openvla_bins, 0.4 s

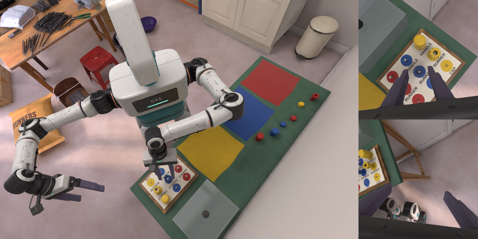R -380 313 775, 48 46 75, -86 42 30, 128. L -57 251 816, 12 73 68, -99 11 6, 48. Base. Camera 1702, -10 -45 -89

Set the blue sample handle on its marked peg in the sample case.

128 128 128 128 128 128 255 177 95 120 126 121 112 95 128 128 128
